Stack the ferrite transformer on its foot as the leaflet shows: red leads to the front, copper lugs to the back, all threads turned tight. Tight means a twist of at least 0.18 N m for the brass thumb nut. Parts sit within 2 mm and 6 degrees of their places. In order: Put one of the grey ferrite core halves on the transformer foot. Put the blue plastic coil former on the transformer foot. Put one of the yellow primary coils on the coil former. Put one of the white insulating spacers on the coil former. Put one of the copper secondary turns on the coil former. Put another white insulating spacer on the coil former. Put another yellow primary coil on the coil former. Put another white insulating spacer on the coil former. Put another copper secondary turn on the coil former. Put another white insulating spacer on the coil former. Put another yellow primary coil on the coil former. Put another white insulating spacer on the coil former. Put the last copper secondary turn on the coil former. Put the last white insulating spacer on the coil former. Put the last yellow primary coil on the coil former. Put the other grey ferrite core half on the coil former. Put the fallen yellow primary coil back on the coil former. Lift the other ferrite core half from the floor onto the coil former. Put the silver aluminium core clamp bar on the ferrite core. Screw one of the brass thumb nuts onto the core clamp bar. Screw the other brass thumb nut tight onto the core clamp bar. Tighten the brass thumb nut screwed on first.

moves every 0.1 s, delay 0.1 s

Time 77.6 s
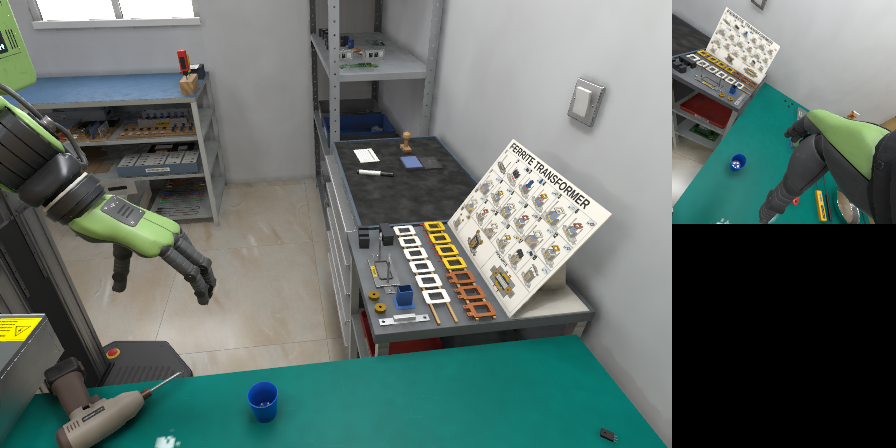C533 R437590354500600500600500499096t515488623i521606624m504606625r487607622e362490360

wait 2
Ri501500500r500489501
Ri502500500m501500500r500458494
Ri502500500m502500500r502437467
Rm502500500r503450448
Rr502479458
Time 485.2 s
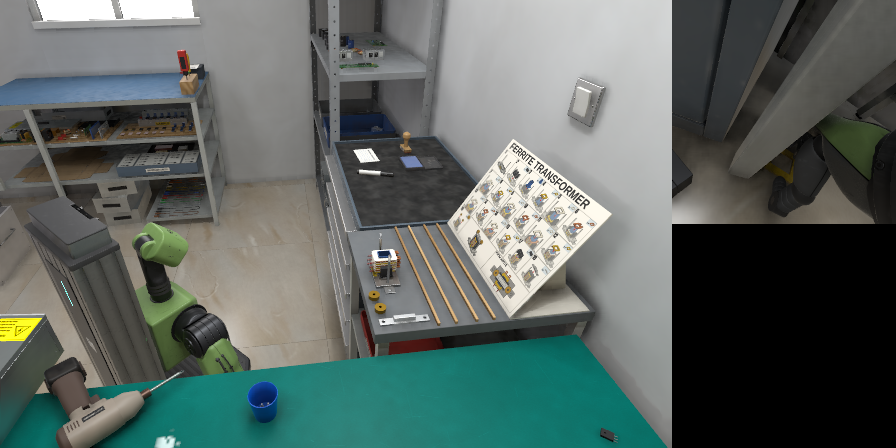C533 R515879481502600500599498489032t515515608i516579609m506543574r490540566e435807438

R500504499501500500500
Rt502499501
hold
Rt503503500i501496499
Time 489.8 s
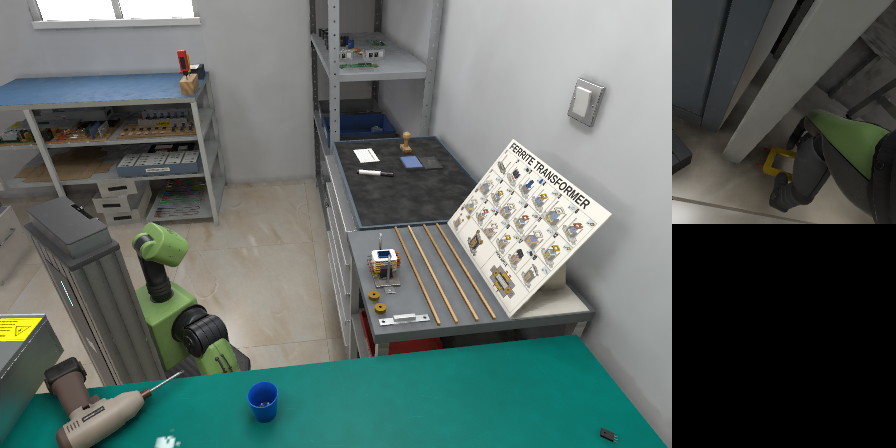C533 R508872476503600496599497490024t515519607i517572607m506544567r491535565e432804427

R476496495500497501500
R476497495500497501500
R475497495500497502500
R475497496500497502500
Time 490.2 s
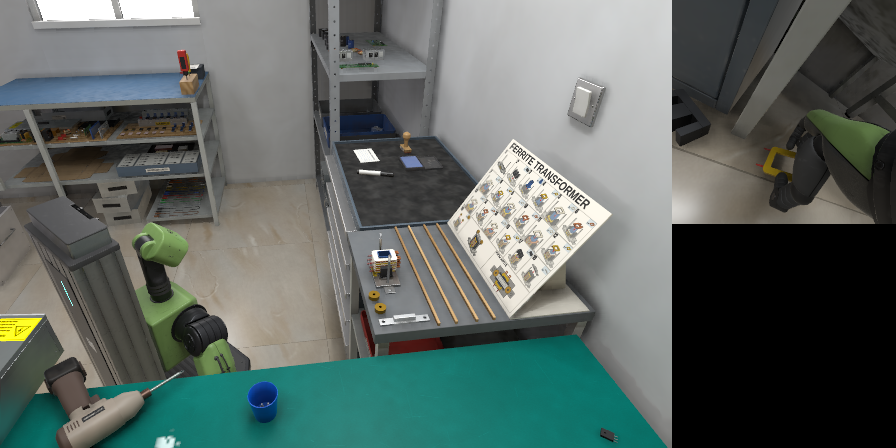C533 R498871474501600496600498494024t515519607i517572607m506544567r491535565e428801419

R476497496500497502500
R475498496500497502500
R475497497500497502500
R475497497501497502500
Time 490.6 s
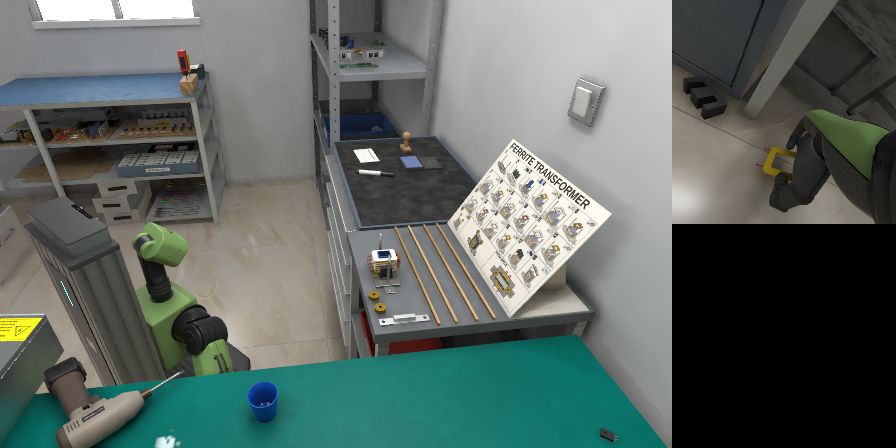C533 R487869472499600496600501499024t515519607i517572607m506544567r491535565e424797413

R477498497501497502500
R479498498500498503500
R484498499500499502500
R489499499
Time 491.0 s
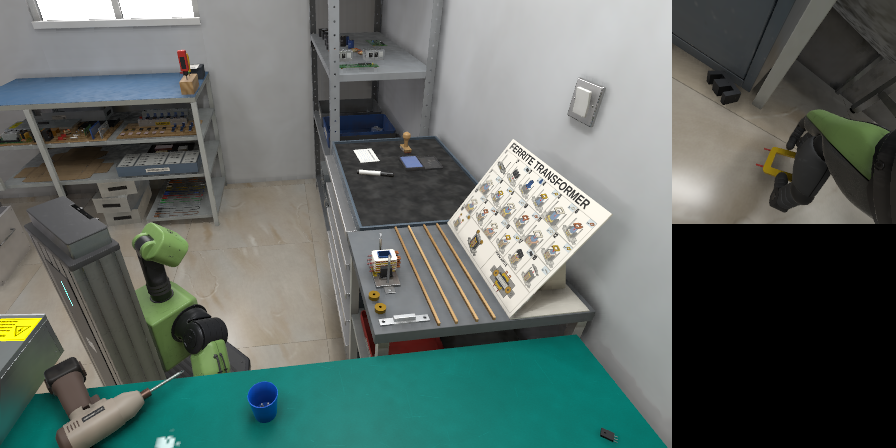C533 R478868471496600497600504502024t515519607i517572607m506544567r491535565e421795408

R494500500500499501500
R496501500
hold
hold
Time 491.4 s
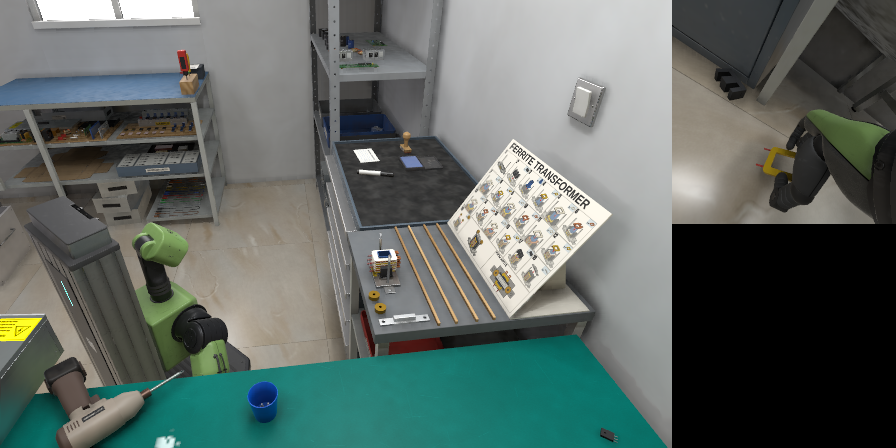C533 R475868470495600497600505503024t515519607i517572607m506544567r491535565e420794408

hold
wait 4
R506502501501499499500
R513504502501497498500
R517505502501495497500
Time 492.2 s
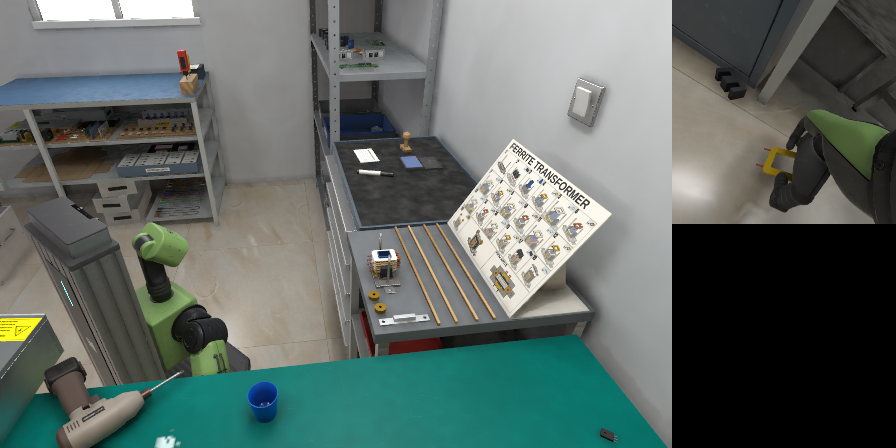C533 R477868471496600497600504504024t515519607i517572607m506544567r491535565e421795408

R518506503501494497500
R519506503502494497500
R518506503502494497500
R517506502501495497500
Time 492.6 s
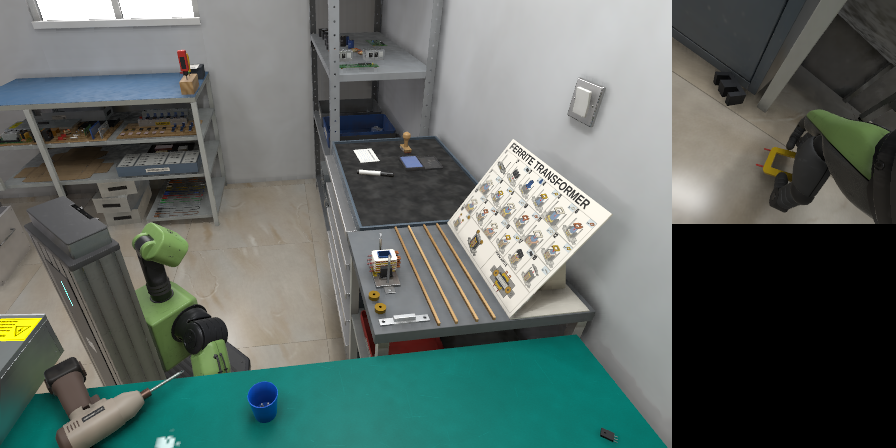C533 R485871472500600499599500513024t515519607i517572607m506544567r491535565e423796410

R513507502501496498500
R508508501
R503507500501499500500
R501507498
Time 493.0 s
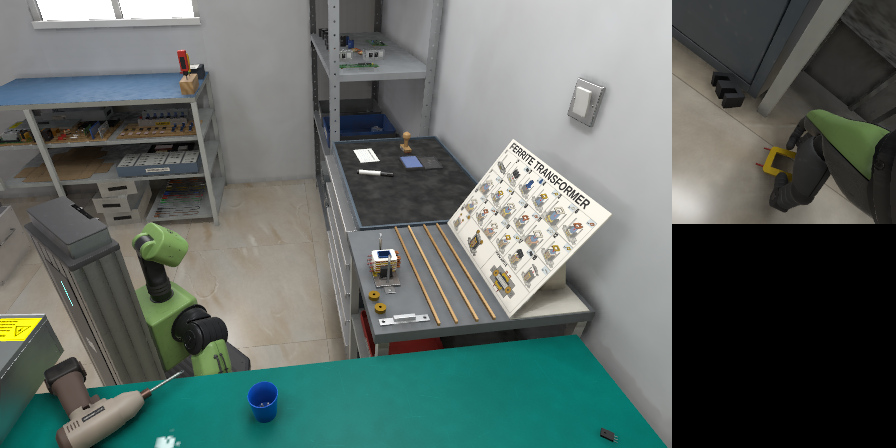C533 R489875473503600500598497518024t515519607i517572607m506544567r491535565e424797413

R500507498
R501507498
R501507498
R500507498500500500500
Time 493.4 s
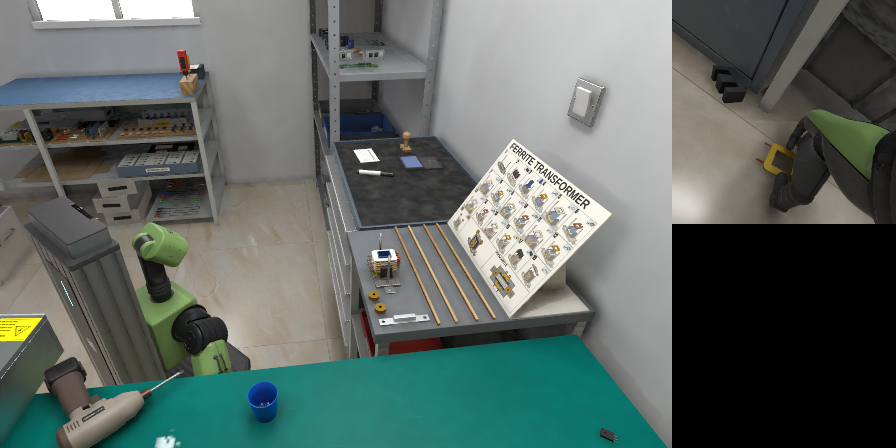C533 R489878472502600501598498518024t515519607i517572607m506544567r491535565e423799414

R500506499500499500500
R500505499
Rr500499501
Ri501497500
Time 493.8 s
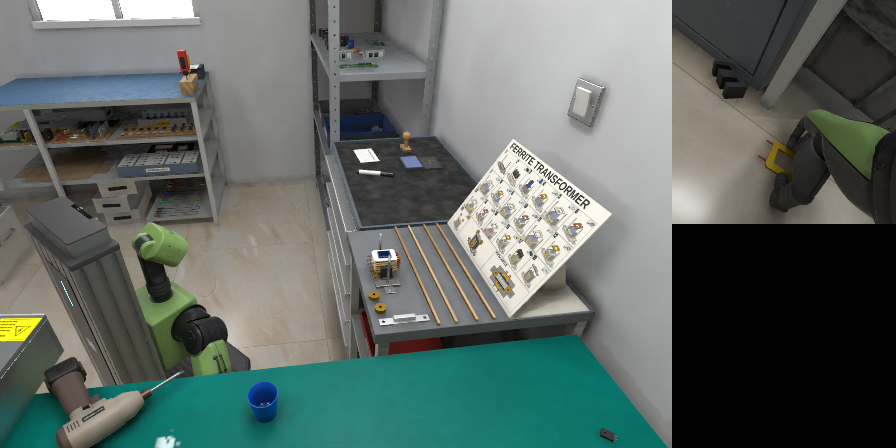C533 R489879472502600501598498519024t515519606i517572607m506544567r491534566e422799414

hold
Rt500501500i500498500
Rt500501500i500499500
Rt500499500i500501500
Rt498498501i499502500
Rt499496502i499504500
Rt499494504i499504501
Rt500493504
Rt500492504
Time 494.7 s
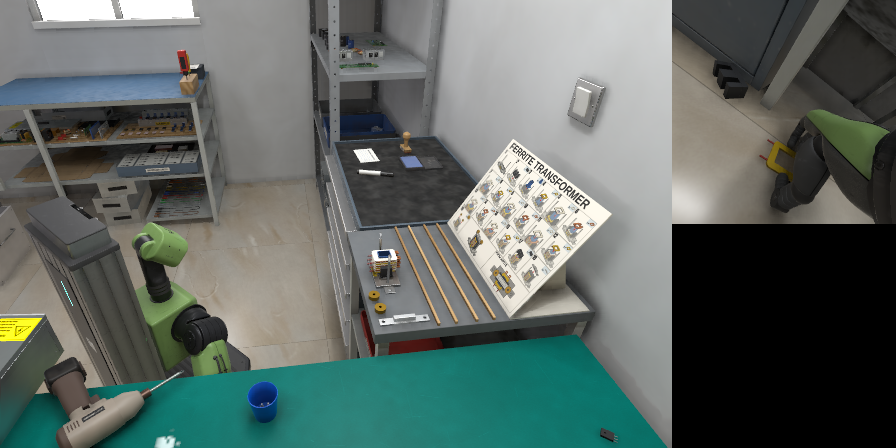C533 R489879472502600501598498519026t514519607i516577608m506544567r491534566e422799414

Rt500490505i500501500
Rt501489505
Rt501488504
Rt502486504
Rt502485504
Rt503484504
Rt503483504
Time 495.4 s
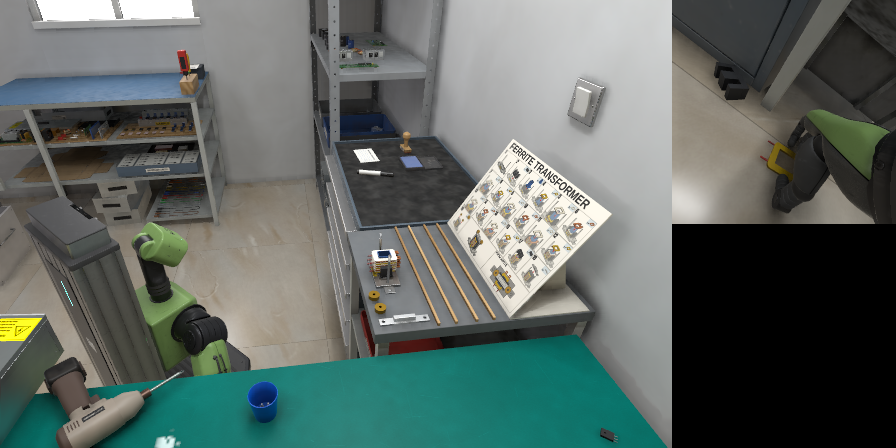C533 R489879472502600501598498520028t513518609i516578608m506544567r491534566e422799414

Rt504483503
Rt504483503
R502505496t504483502
R502503496t504483502
R502501496498501500500t505483501
R503501500493500501500
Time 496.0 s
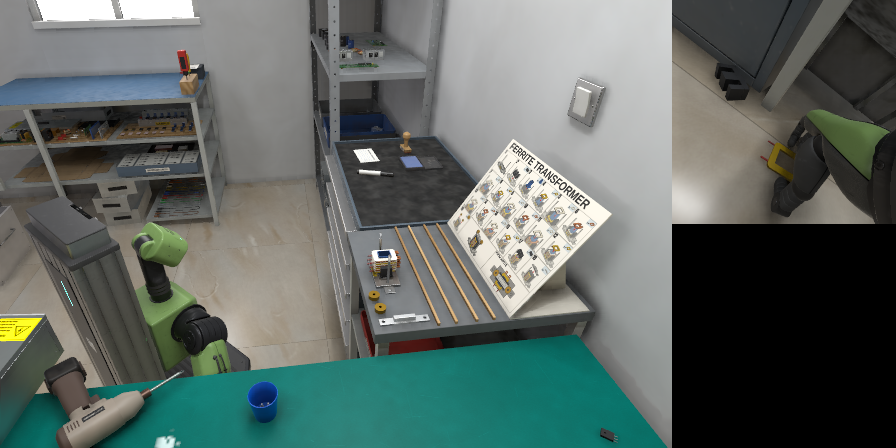C533 R489878472502600500598498519034t514512610i516578608m506544567r491534566e422799414

R503502504488499502500t502490500
R502503503491500502500t502495500
R502503500497500501500t502498500
Rt502500500
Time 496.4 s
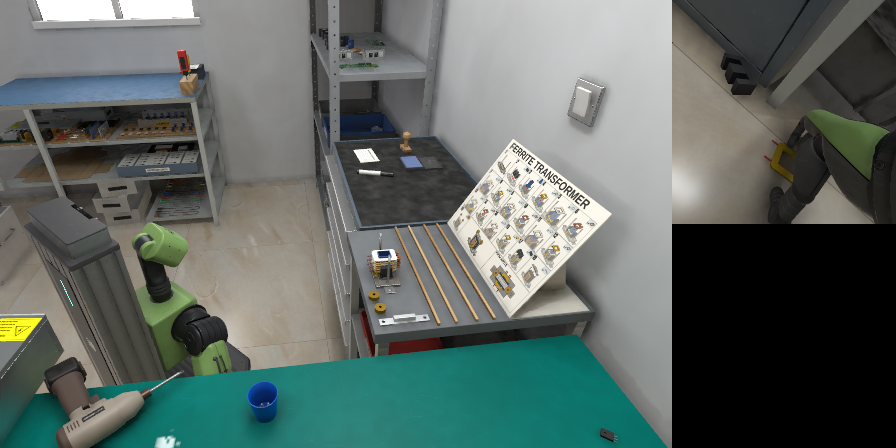C533 R488879473499599488598503520043t514503609i516578608m506544567r491534566e422803419

R502503498
Rt502501500
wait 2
R503500497
R503498497
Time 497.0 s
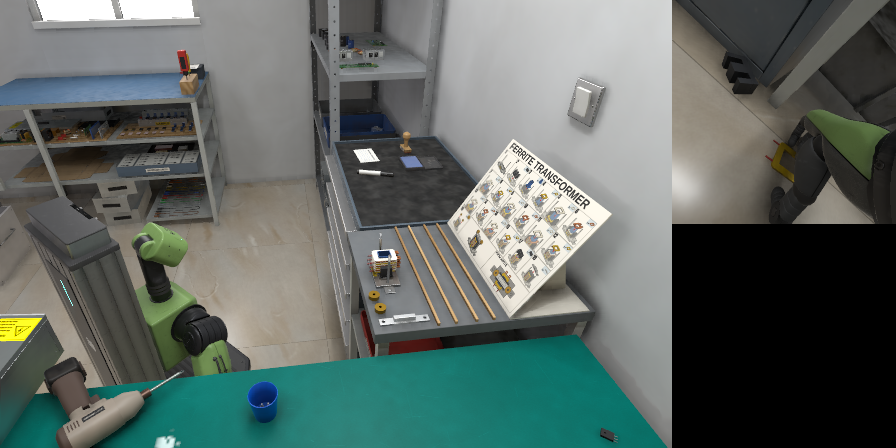C533 R488879473499599488598503520042t514504609i516579607m506544567r491534566e422803419

R503498496503503499500i500499501
R503499496505505499500
R502500497504504500500t500507500i499501502m500500502r500502500
R501502499t500509500
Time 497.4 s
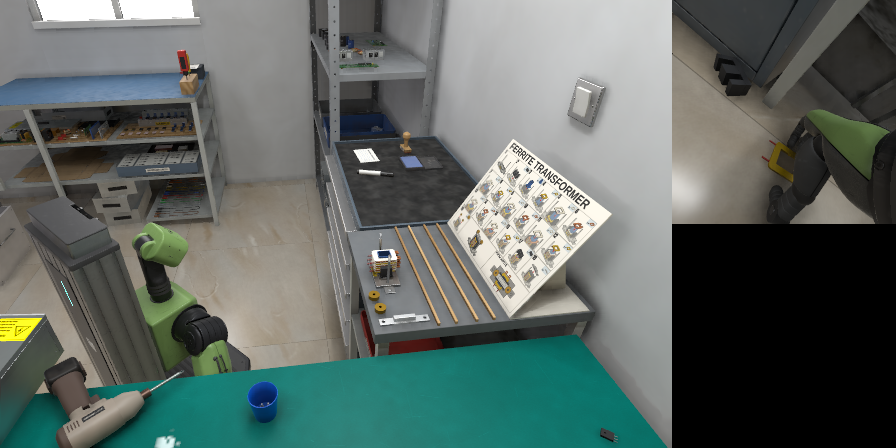C533 R489879472499600493599502516041t516505609i516578609m506544567r491534566e422802417

R501503499501500500500t500510499m500500501r500501500
Rt500507499
R500503499i500502501
Rt499501500
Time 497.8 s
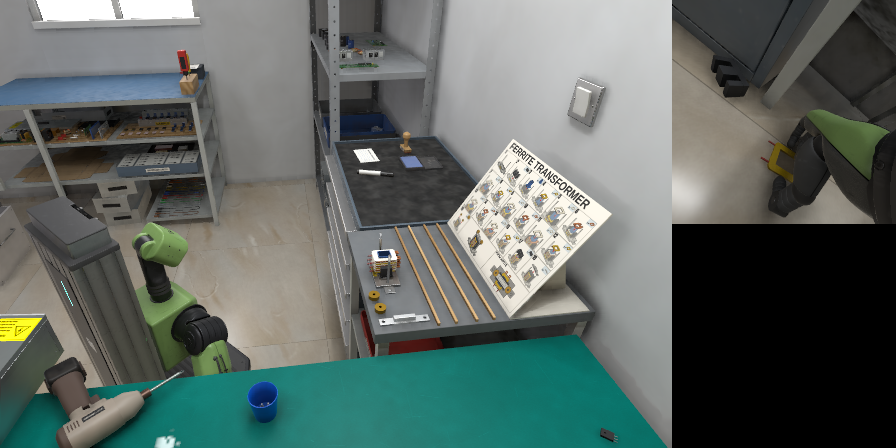C533 R489879472500600494599501516030t515516608i516577608m506544568r491535566e422802417

Rt499499501i499503501
Ri499504502
Rt501503498i500499499m500500506r499505500
Ri500497499
hold
Rt501505499i500495500r500501500
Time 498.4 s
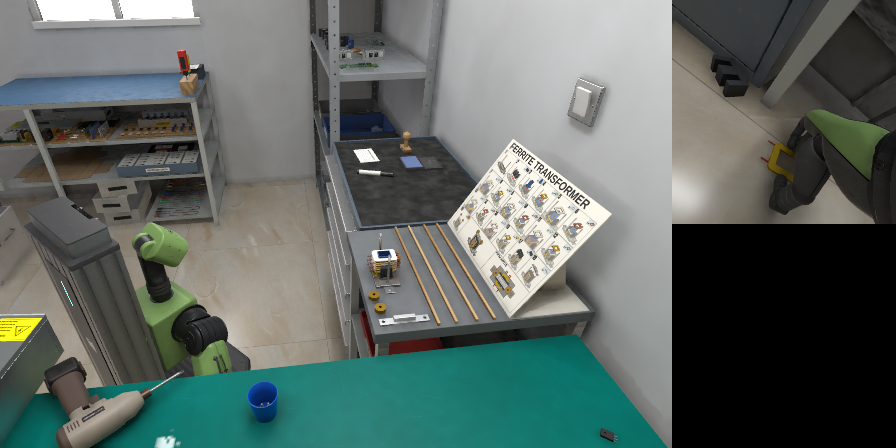C533 R489879472500600494599501516027t516518607i516576607m506543574r490540566e422802417

Ri501495500
hold
Rt500499500i500499500
Rt500502500i500496499m500500497r500500497
hold
Rt500503499m500500497r500500497
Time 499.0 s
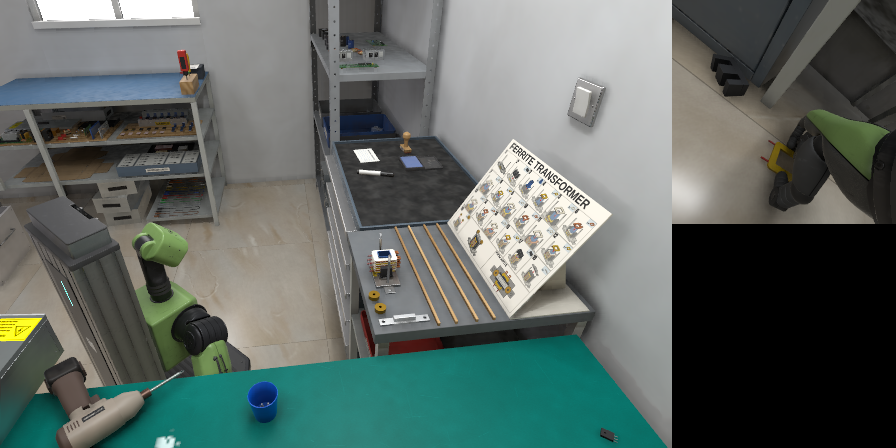C533 R489879472500600494599501516024t516520606i516573607m506544573r490540564e422802417

Rm500500497r500500497
Rm500500497
Rm500500497r500500497
Ri501496499m500500497r500499500
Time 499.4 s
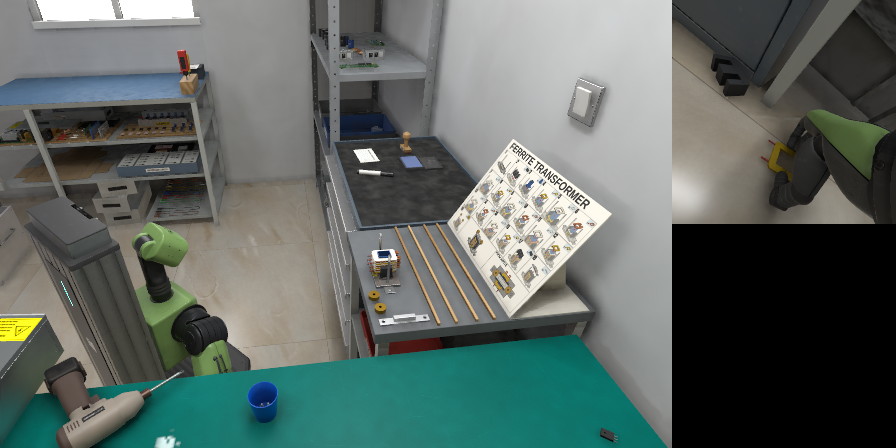C533 R489879472500600494599501515023t516520606i516574607m506544569r490540561e422802417

Rr500499500
hold
Ri500497500r500499501
Rt500503500
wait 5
R500498500
R500494500499500500500
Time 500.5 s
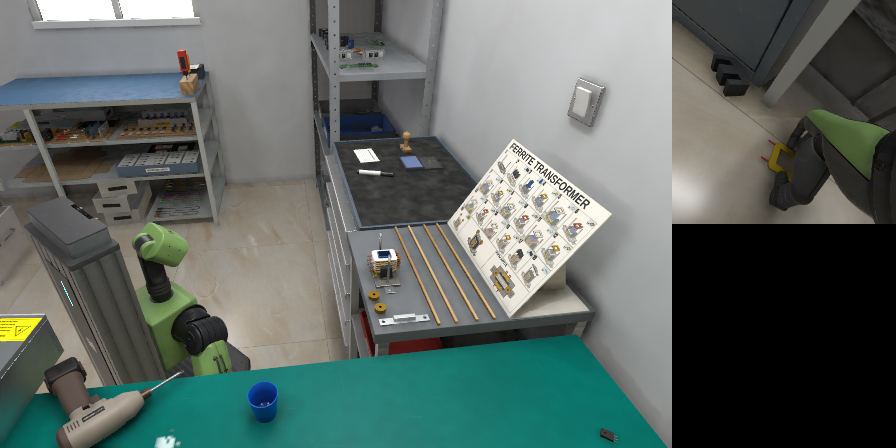C533 R489879472500600494599501515023t516520606i516574607m506544566r490539561e422802417

R499491500r500499500
R497490500
R493490498r500499501
R491491497
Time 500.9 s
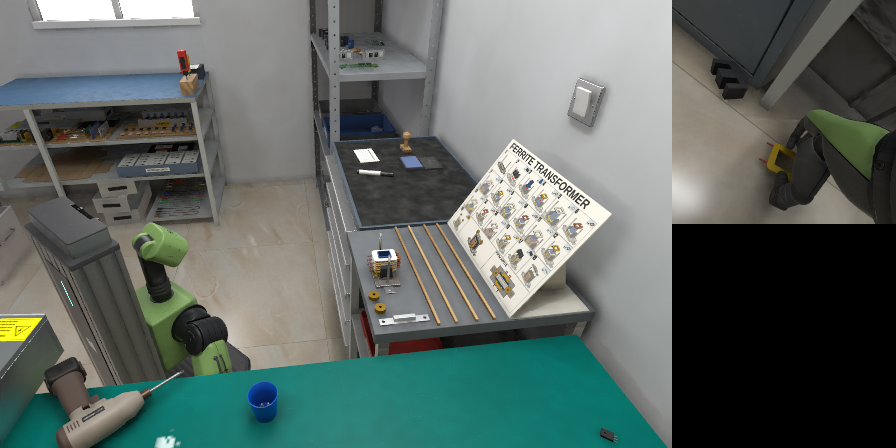C533 R488876472500600493599501515023t516520607i516573608m506544566r490538561e423799414

R491493497
R492495498501500501500r500499501
R493497498
R496498499
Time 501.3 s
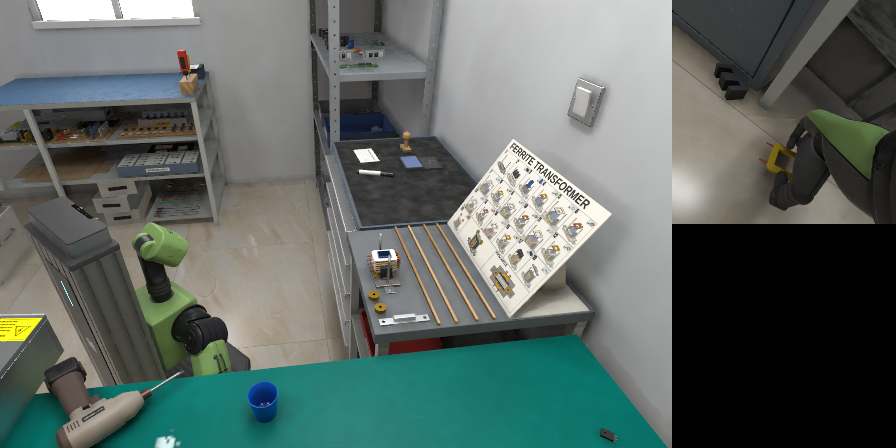C533 R484873471500600494599501515023t516520607i516573608m506544566r490537563e422797411

hold
hold
hold
R495499500500497500500
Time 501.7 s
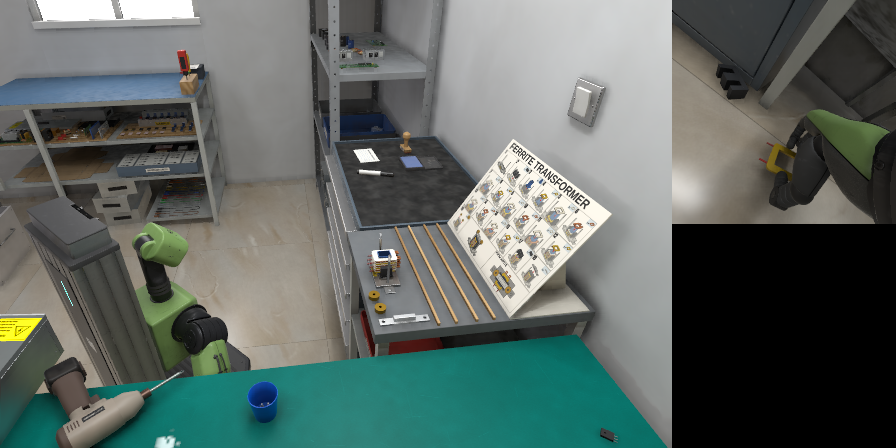C533 R484872471499600494599501515023t516520607i516573608m506544566r490536563e422796411

R490498499500495500500
R487497498500494501500
R486497498500494501500
R486497499500493501500
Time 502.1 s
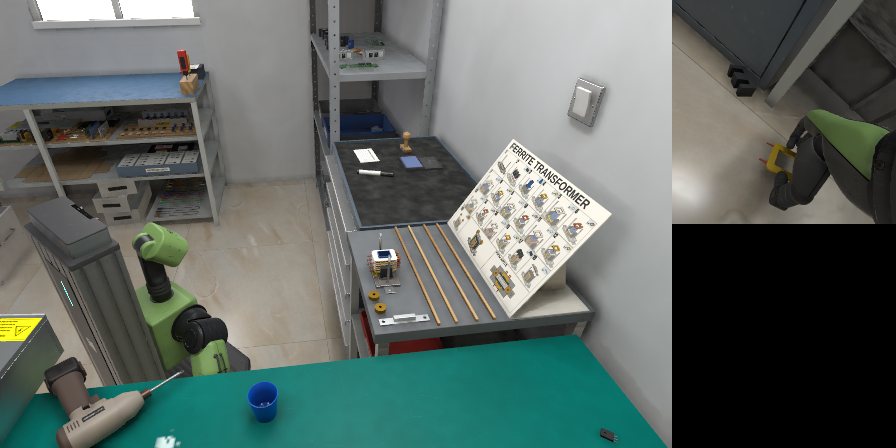C533 R479871470499600494597502524023t516520607i516573608m506544566r490536563e421793407

R487498498500494501500
R490499499500496501500
R493499499501497501500
R495499500
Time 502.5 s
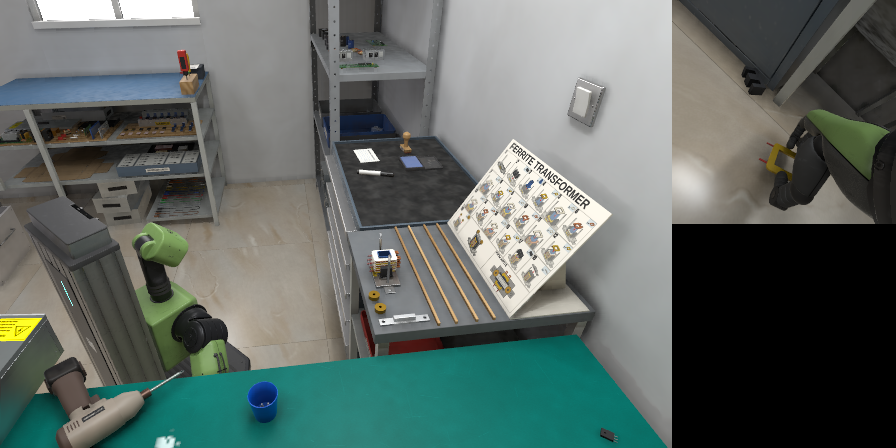C533 R475871470499600494595503530023t516520607i516573608m506544566r490536563e420791404

R497499500500499500500
R499500500
hold
hold
hold
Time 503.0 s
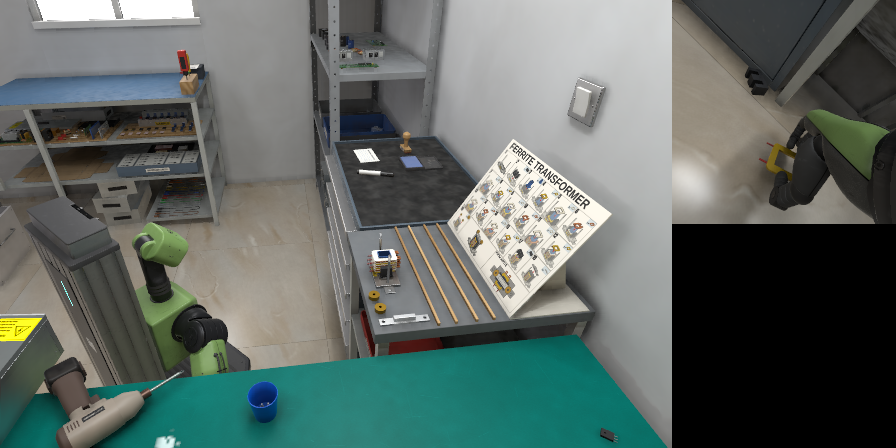C533 R474870469499600494595503531023t516520607i516573608m506544566r490536563e420791404

R499498505
R499497510
R499496513
R498496514
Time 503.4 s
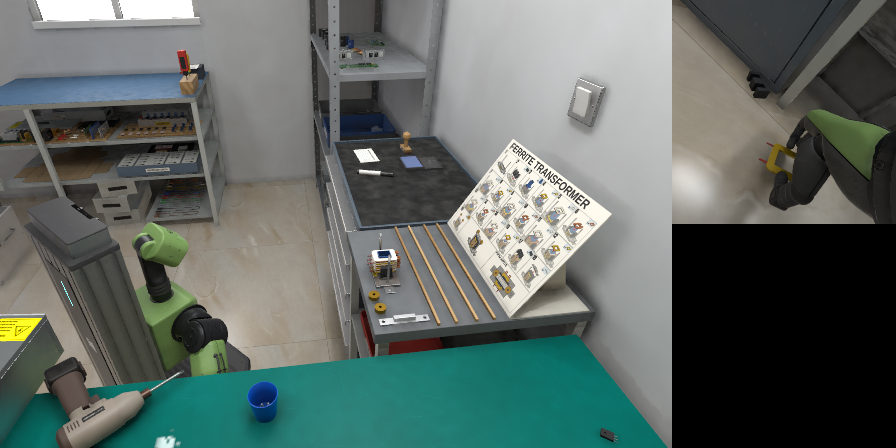C533 R473869473499600494595503531023t516520607i516573608m506544566r490536563e419793406

R498495515
R498496513
R498497510
R498498507
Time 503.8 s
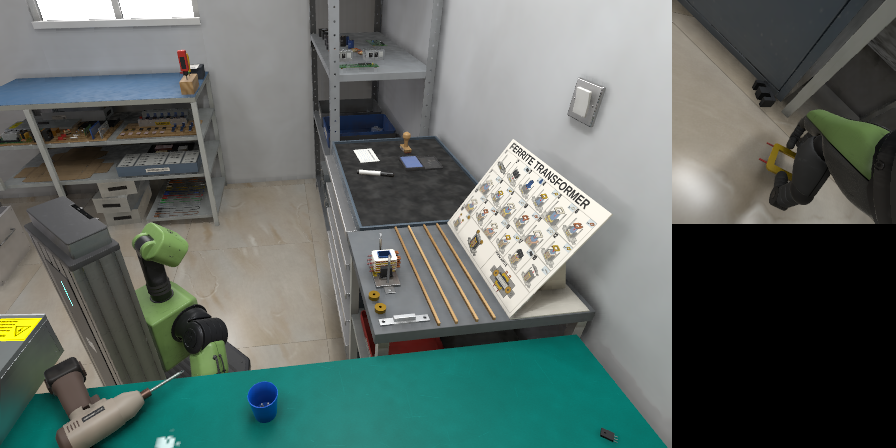C533 R473868478499600494595503531023t516520607i516573608m506544566r490536563e417797410

hold
R500499501
hold
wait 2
R500498500
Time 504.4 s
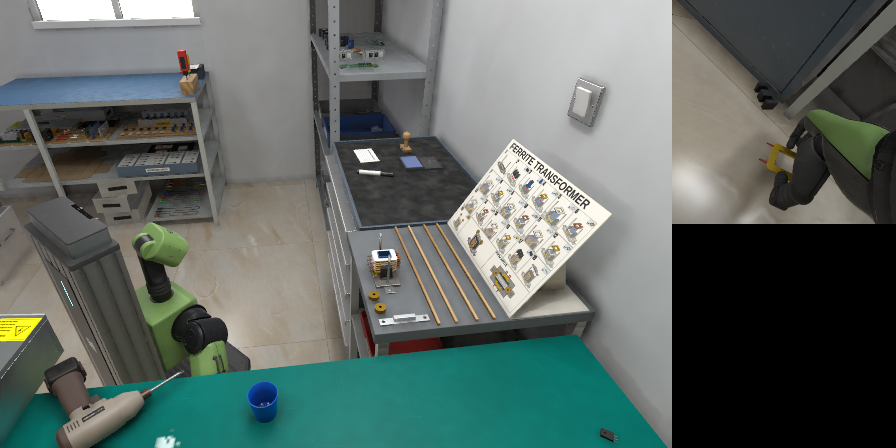C533 R473867479499600494595503531023t516520607i516573608m506544566r490536563e417798410

R500495500e500495500
R500492500e499491501
R500489500e499488501
R500486500e500486501
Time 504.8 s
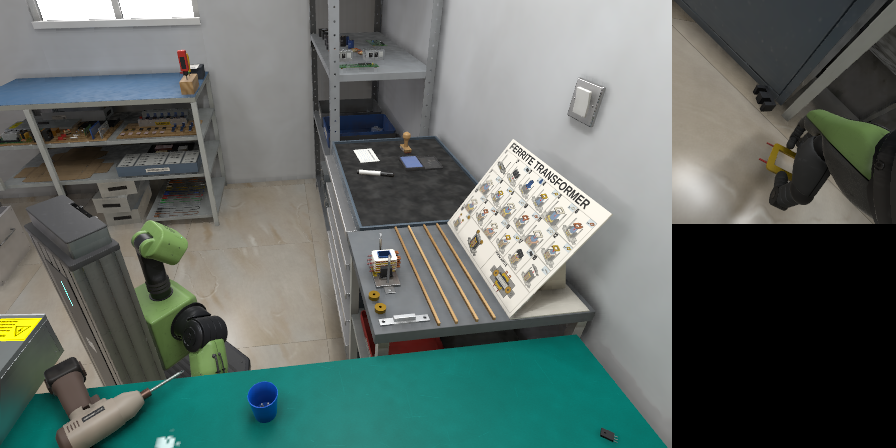C533 R472864479499600494595503531023t516520607i516573608m506544566r490536563e417795410

R500482500e500483500
R500479500e501480500
R500477500e501478499
R500475500e502477498
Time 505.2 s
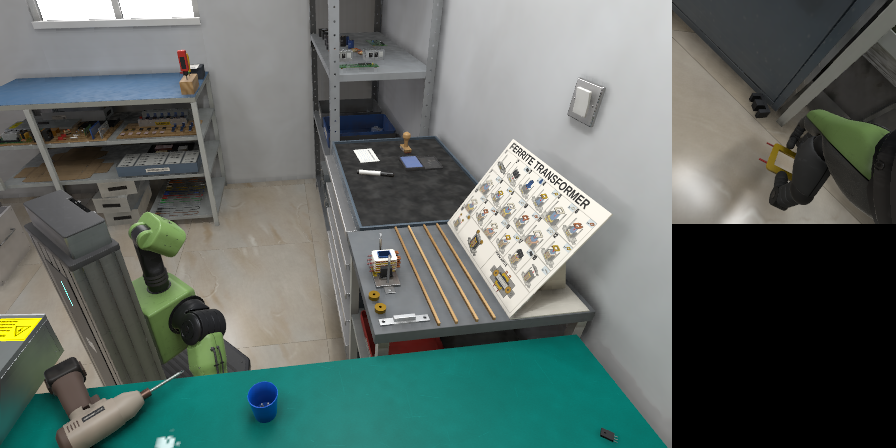C533 R472857479499600494595503531023t516520607i516573608m506544566r490536563e417789410

R501476500e502477499
R501478500e500478500
R500478500e500478500
R500477500e500478499
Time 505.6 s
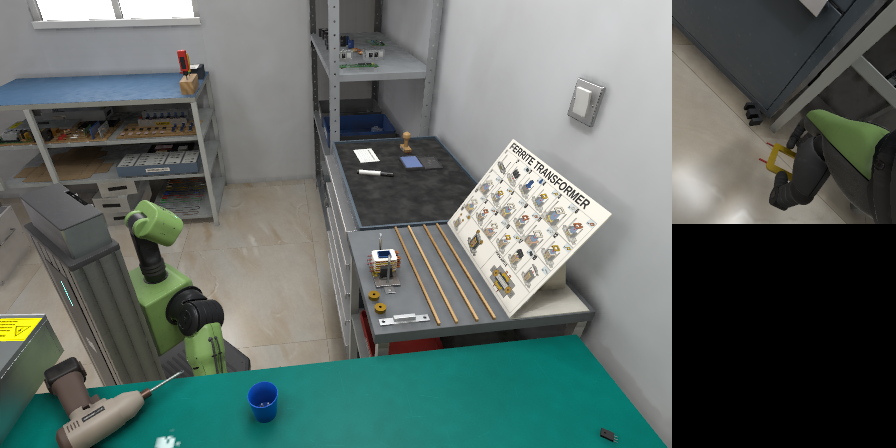C533 R473845479499600494595503531023t516520607i516573608m506544566r490536563e418776410

R500477500e500478500
R500478500e500478500
R500478500e500479500
R500478500e500479500
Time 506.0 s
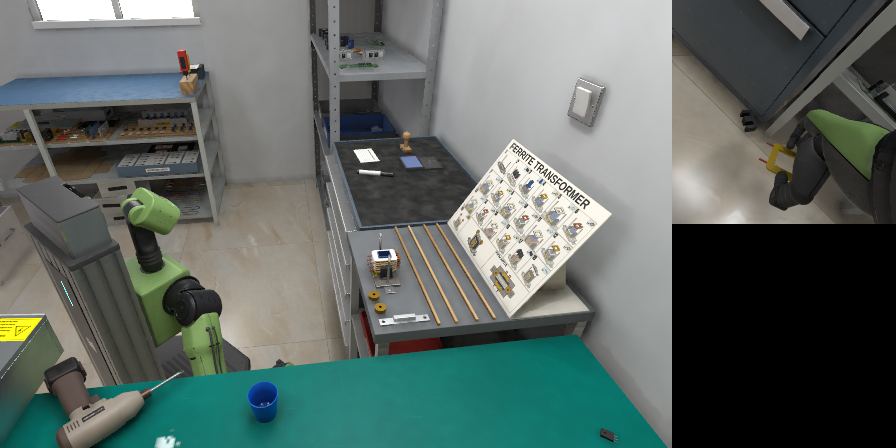C533 R472835479499600494595503531023t516520607i516573608m506544566r490536563e418766410

R500477500e500478500
R500477500e500478500
R500477500e500478500
R500478500e500478500
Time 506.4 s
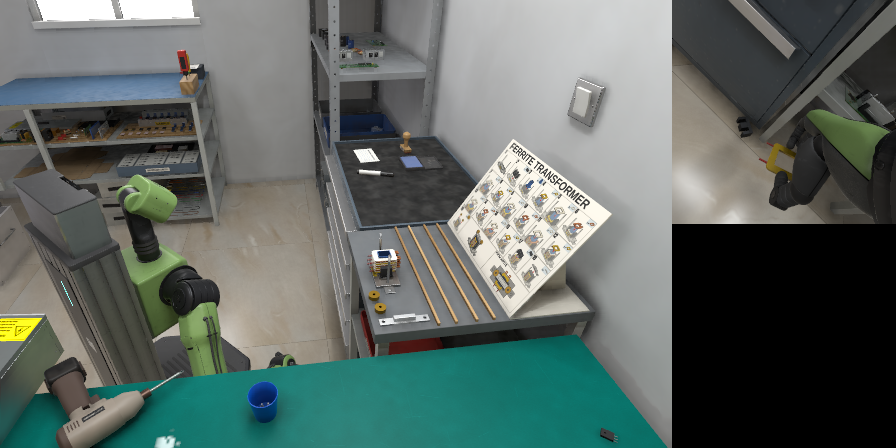C533 R472825479499600494595503531023t516520607i516573608m506544566r490536563e418757410

R500478500e500478500
R500477500e501478500
R500478500e500478500
R500478500e500478500
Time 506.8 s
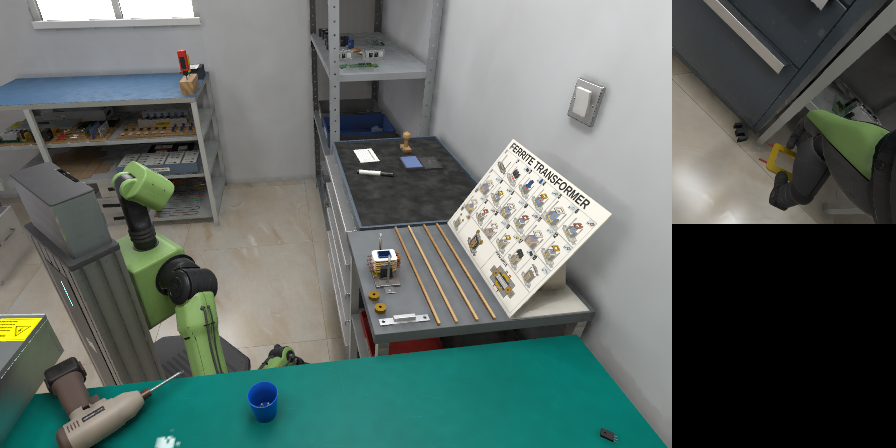C533 R472816479499600494595503531023t516520607i516573608m506544566r490536563e418747410

R500477500e501478500
R501478500e501479500
R500478500e501479500
R500479500e500479500
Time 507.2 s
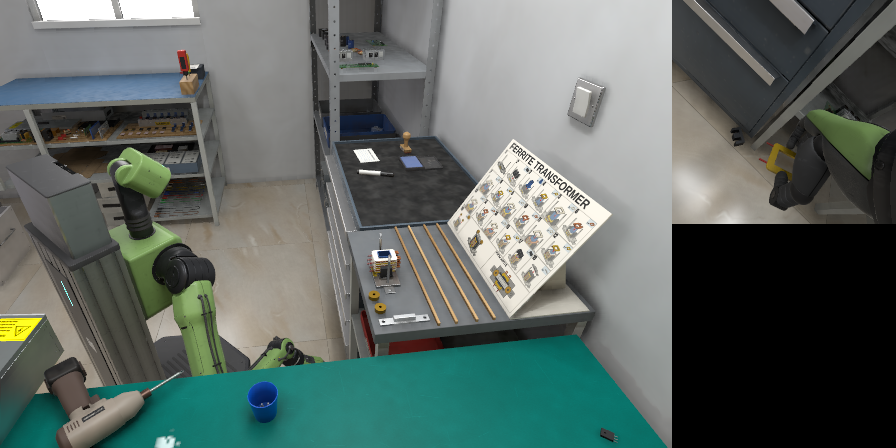C533 R473806479499600494595503531023t516520607i516573608m506544566r490536563e418737410

R500478500e500479500
R500478500e500479500
R500478500e500479500
R500478500e500479500
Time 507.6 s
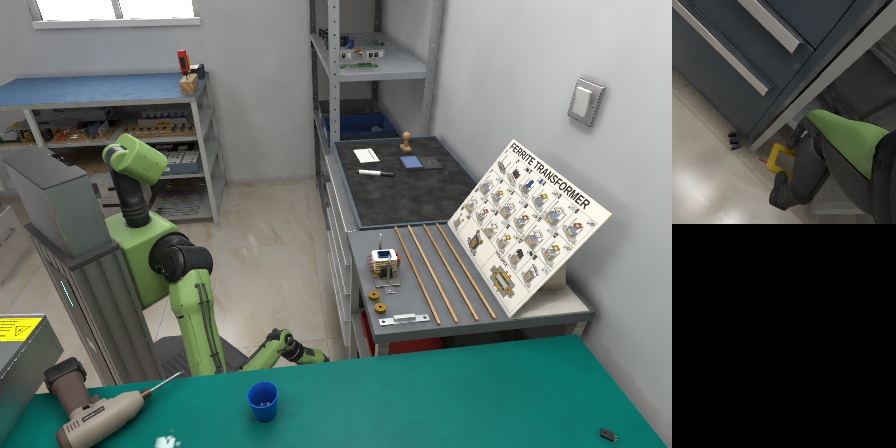C533 R472797479499600494595503531023t516520607i516573608m506544566r490536563e418728410

R500477500e501478500
R500478500e500479500
R500478500e500479500
R500479500e500479500
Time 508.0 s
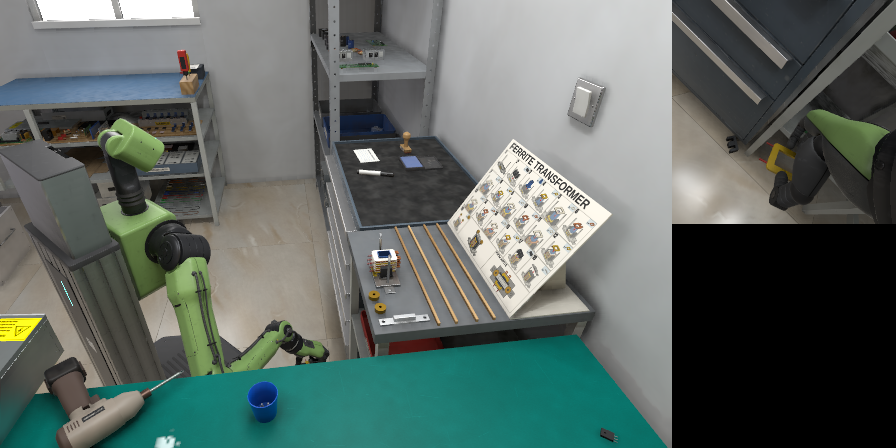C533 R472787479499600494595503531023t516520607i516573608m506544566r490536563e418718410

R500478500e501479500
R500479500e500479500
R500479500e500479500
R500478500e500479500
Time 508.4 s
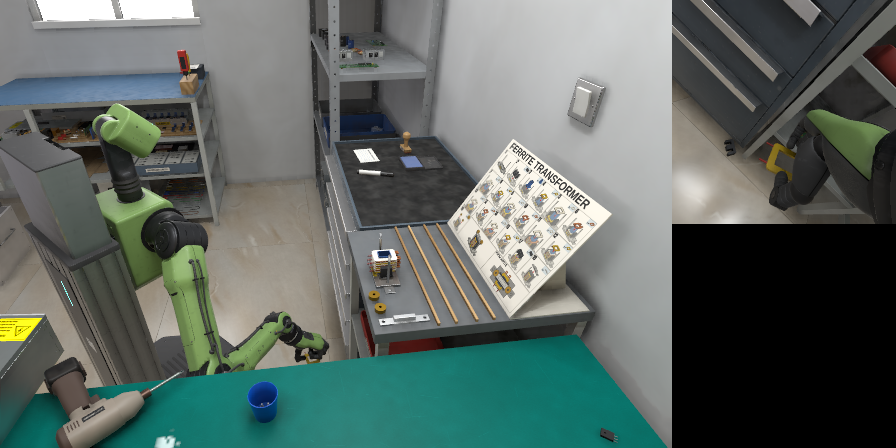C533 R472778479499600494595503531023t516520607i516573608m506544566r490536563e418709410

R500479500e500479501
R500481500e499480502
R500485500e498483503
R501488500e499487502
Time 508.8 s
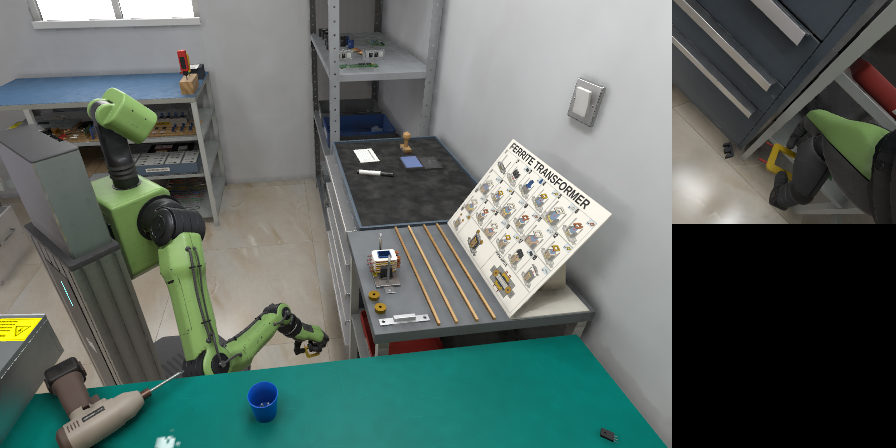C533 R472770479499600494595503531023t516520607i516573608m506544566r490536563e417700410

R500491500e500491501
R500495500e500495500
hold
hold
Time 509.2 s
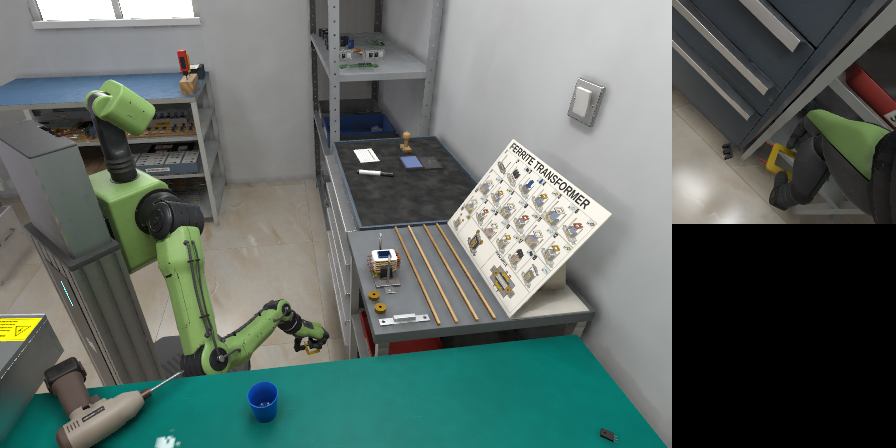C533 R473768479499600494595503531023t516520607i516573608m506544566r490536563e417698410

hold
R499498500
R499495500e500496500
R500492500e500493500
R500489500e500489501
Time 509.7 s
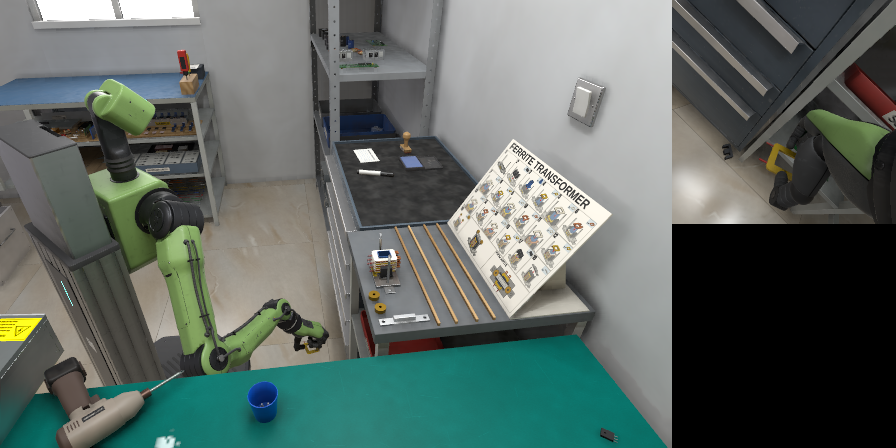C533 R472766479499600494595503531023t516520607i516573608m506544566r490536563e417696410

R500486500e500486501
R500483500e499483501
R500481500e500481501
R500478500e501479500
